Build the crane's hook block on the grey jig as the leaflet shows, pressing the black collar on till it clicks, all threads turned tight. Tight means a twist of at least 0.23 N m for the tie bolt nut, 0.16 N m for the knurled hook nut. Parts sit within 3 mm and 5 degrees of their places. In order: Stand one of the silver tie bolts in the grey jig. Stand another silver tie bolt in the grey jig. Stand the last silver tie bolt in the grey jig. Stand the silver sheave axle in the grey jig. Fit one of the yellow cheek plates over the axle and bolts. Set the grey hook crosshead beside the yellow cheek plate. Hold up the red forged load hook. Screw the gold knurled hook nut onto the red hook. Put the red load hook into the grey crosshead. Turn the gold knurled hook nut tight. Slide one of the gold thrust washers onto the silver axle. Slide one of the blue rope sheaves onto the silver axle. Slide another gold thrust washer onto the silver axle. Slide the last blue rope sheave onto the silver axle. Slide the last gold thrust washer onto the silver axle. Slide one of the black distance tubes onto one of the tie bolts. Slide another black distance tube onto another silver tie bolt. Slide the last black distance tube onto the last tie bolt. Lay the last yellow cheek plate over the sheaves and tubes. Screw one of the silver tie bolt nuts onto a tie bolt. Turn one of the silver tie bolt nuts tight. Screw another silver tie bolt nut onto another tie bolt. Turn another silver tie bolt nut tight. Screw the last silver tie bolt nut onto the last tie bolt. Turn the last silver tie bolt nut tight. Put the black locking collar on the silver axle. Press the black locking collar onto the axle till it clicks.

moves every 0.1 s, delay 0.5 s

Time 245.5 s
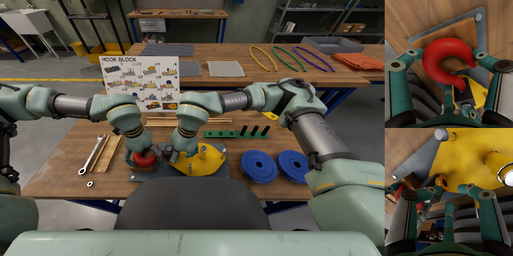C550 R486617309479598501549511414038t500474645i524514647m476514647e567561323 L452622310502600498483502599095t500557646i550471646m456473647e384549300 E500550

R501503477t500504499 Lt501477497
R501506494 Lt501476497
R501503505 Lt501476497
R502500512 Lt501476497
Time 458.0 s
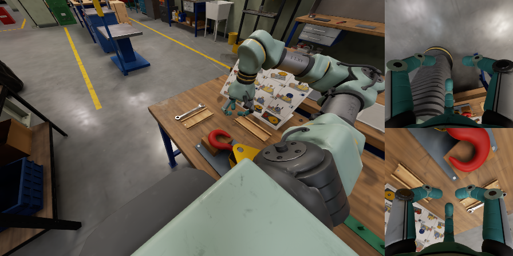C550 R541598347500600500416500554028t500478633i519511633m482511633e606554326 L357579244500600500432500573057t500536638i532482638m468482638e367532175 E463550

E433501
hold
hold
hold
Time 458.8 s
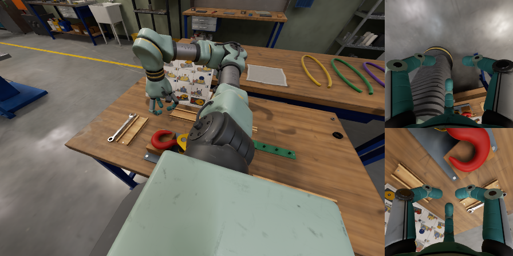C550 R465598350500600500400500496028t500478633i519511633m482511633e531554371 L374579160500600500402500521057t500536638i532482638m468482638e422532110 E428550

R531498506501491500500
R548497511501487500500
R558497513501484500500e565440464
R563498516501482500500
R564500519501481500500
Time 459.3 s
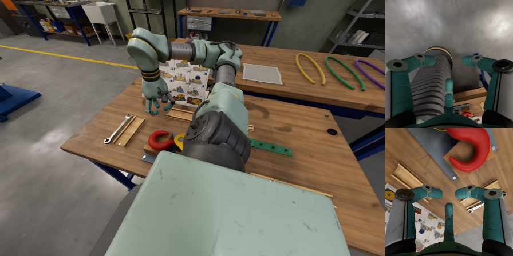C550 R463598350500600500400500494028t500478633i519511633m482511633e528554371 L375579158500600500402500520057t500536638i532482638m468482638e424532108 E427550

R563502521501481499500
R562503524501481499500
R562503526501481499500
R561504528501481499500
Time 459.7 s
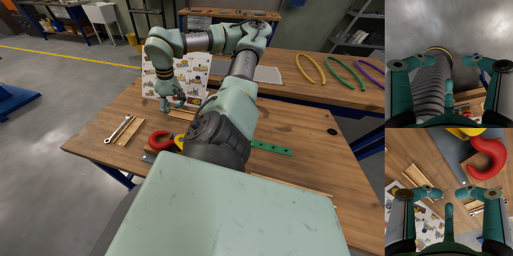C550 R477597354500600502402501480028t500478633i519511633m482511633e544538364 L375579158500600500402500520057t500536638i532482638m468482638e424532108 E427550

R560506530501481500500
R558507532502481500500
R556509536502481500500e520500476
R554510538502481499500e515503483
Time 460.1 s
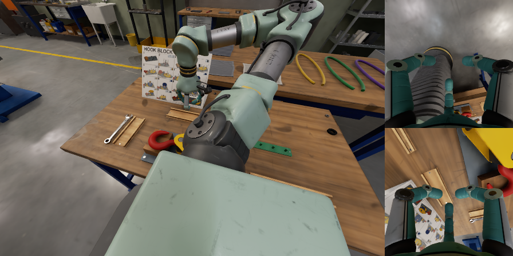C550 R496598361500600503408501461028t500478633i519511633m482511633e562526350 L375579158500600500402500519057t500536638i532482638m468482638e423532108 E427550

R551512541502480499500
R548514544502480499500
R544516547502480500500
R540518550502481500500
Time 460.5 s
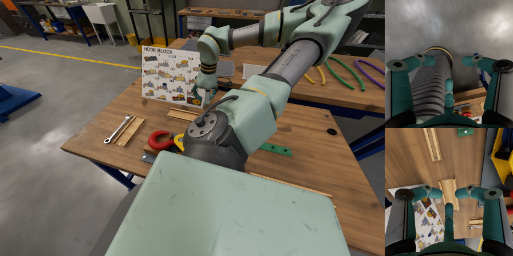C550 R514601370499600503418502443028t500478633i519511633m482511633e573522338 L375579158500600500402500520057t500536638i532482638m468482638e423532109 E427550

R534519553502481500500
R528521556502481500500e488523526
R521522558502480500500e483527531
R514524559502480500500e477531536
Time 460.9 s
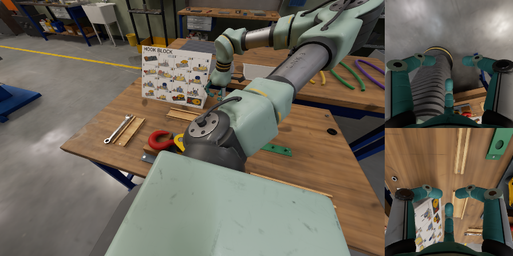C550 R530605384499600505432503427028t500478633i519511633m482511633e577523333 L375579158500600500402500520057t500536638i532482638m468482638e423532109 E427550

R507525559502480500500
R500525559502481500500
R493525559502481500500
R487524557502481500500
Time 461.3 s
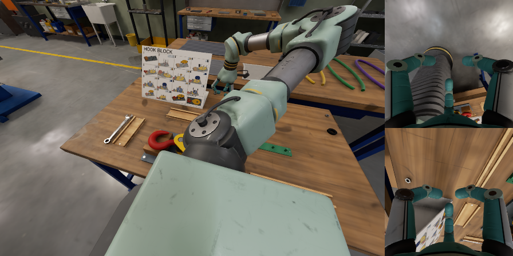C550 R540611400497600506448503415028t500478633i519511633m482511633e575528338 L375579158500600500402500520057t500536638i532482638m468482638e423532109 E427550

R484522551502483500500
R484518542502485501500
R489511528
R494505514
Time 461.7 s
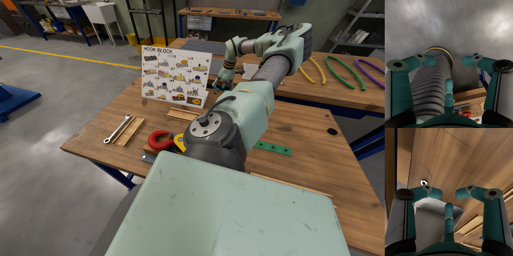C550 R542619419495600506467504406028t500478633i519511633m482511633e567537350 L375579158500600500402500520057t500536638i532482638m468482638e423532108 E427550

hold
hold
hold
hold
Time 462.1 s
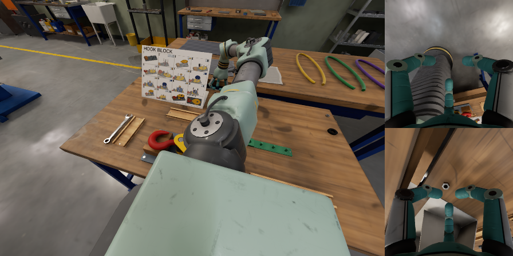C550 R537626435494600506485505401028t500478633i519511633m482511633e551549362 L375579158500600500402500520057t500536638i532482638m468482638e423532108 E427550

hold
hold
R500497499
hold
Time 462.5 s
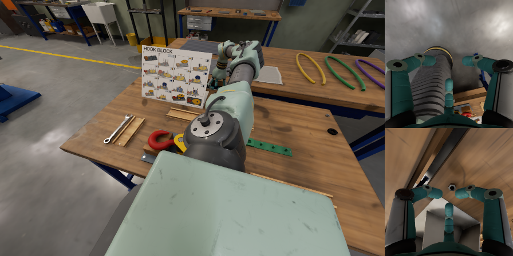C550 R536627437493600507488506401028t500478633i519511633m482511633e546552365 L375579158500600500402500520057t500536638i532482638m468482638e423532108 E427550

hold
hold
hold
R502504496499503499500
R502509493497505498500
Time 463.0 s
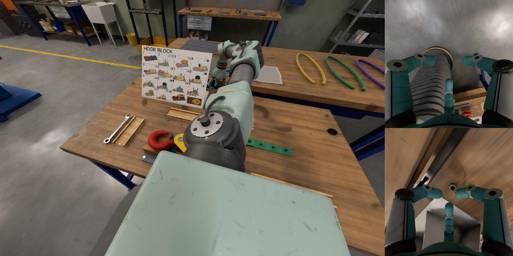C550 R536627437493600507488506401028t500478633i519511633m482511633e546552365 L375579158500600500402500520057t500536638i532482638m468482638e423532108 E427550

R502517493497505498500
R501522495
R501523498
R501519499
R501512499
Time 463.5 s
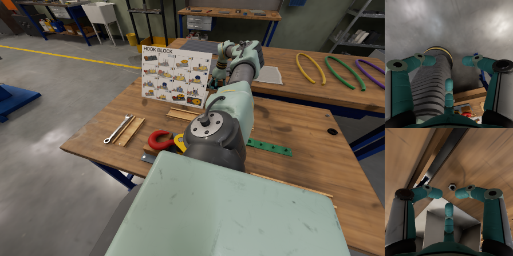C550 R536628437494600506486505401028t500478633i519511633m482511633e546552365 L375579158500600500402500520057t500536638i532482638m468482638e423532108 E427550

hold
hold
Rt500505500i496498500m504497500
Ri495497500m505497500
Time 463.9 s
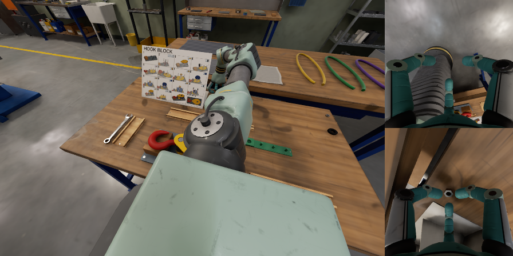C550 R537635436495600504483503402028t500478633i519511633m482511633e544554366 L375579158500600500402500520057t500536638i532482638m468482638e423532108 E427550

Rt500505500
Rt500504500i495497500m505497500
Rt500504500i495497500m505497500
Rt500504500i495497500m505497500
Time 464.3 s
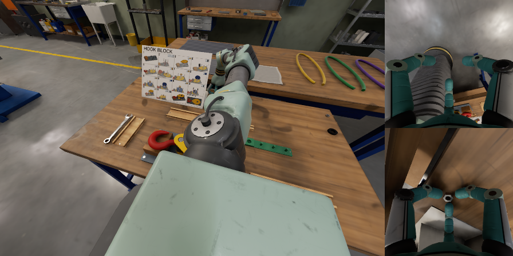C550 R537637436495600504483503402027t500478633i519511633m482511633e542555367 L375579158500600500402500520057t500536638i532482638m468482638e423532108 E427550

Rt500500499i498499498m502498498
Rt500502497i495498495m505497495
Rt500504496i493496494m508496493
hold
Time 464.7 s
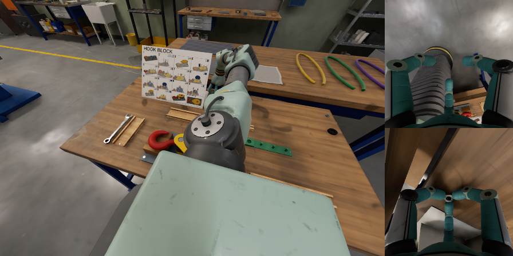C550 R537637436495600504483503402015t500484633i513508633m487508633e542555367 L375579158500600500402500519057t500536638i532482638m468482638e423532108 E427550

Rm507496495
hold
hold
hold
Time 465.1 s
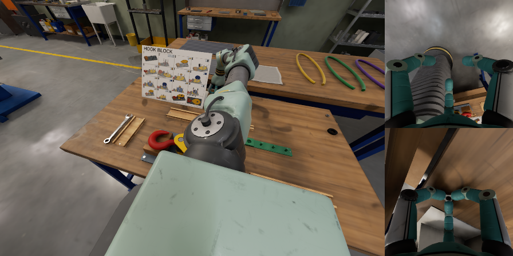C550 R537637436495600504483503402013t500485632i512507632m488507633e542555367 L375579158500600500402500520057t500536638i532482638m468482638e423532108 E427550

R501494499
R501489499
R502482497500498500500
R504476494499495500500
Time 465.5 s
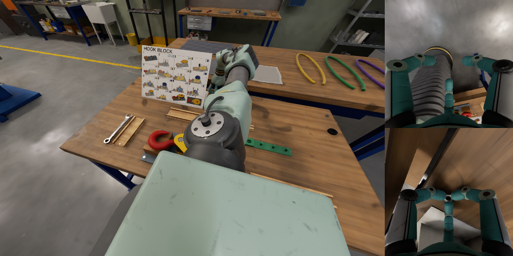C550 R537637436495600504483503402012t500485632i512506632m488506632e542555367 L375579158500600500402500520057t500536638i532482638m468482638e423532108 E427550

R508469487499488499500
R513463480499482498500e530478485
R516461472499476498500
R518460466499473498500
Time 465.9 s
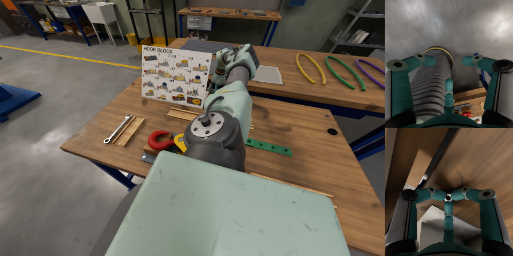C550 R537636436495600504483503402012t500485632i512506632m488506632e543555366 L375579158500600500402500520057t500536638i532482638m468482638e423532108 E427550

R516462461499472498500
R512463458499472497500
R505468462499475498500
R500473468499479498500
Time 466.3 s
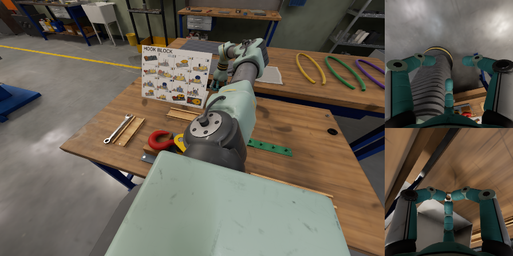C550 R539627432496600503496502400012t500485632i512506632m488506632e548550364 L375579158500600500402500520057t500536638i532482638m468482638e423532108 E427550

R498482479499487499500
R499490488
Rm506497496
R501498498
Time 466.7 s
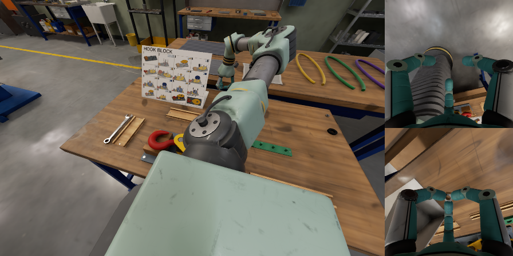C550 R544615420499600501525501403012t500485632i512506632m488506632e561540355 L375579158500600500402500520057t500536638i532482638m468482638e423532108 E427550

hold
hold
B497500498
B489502493
